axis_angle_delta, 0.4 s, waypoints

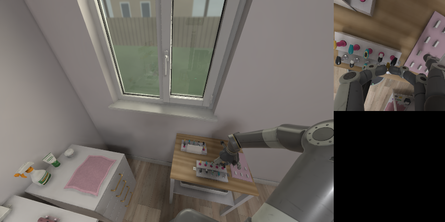R 530 -58 94, 2 -4 -100, 43 -90 5, 4, tips 0 -18 158, 30 98 175, 0 9 160, -30 97 176. Base. Camera 21 187 890, 74 28 -62, 35 -94 0

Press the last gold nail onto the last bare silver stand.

position: -4.4 -2.6 -1.0; rotation: 0.09 0.07 0.99 15.6; gripper: 0.0; thumb: 0.0 1.1 -0.6; index: 0.0 -0.3 0.1; middle: 0.0 -1.4 -0.8; ring: 0.0 -0.1 0.0
base: 0.0 0.0 0.0
